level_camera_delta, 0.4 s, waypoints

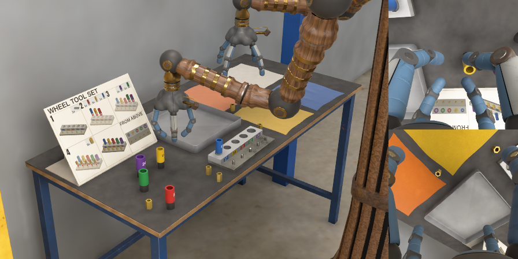R 193 928 2306, 0 100 0, -63 0 -78, 195, tips 0 -110 179, 109 0 179, 0 109 179, -109 0 179. L -78 1023 1887, 1 100 0, 8 0 -100, 52, tips 0 36 179, 35 0 179, 0 -35 179, -35 0 179. Base. Camera 1166, 0 47 88, 100 0 0

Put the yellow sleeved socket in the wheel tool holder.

R500500500 L449518492500503501501t500500500i500500500m500501500r500500500 B500500500
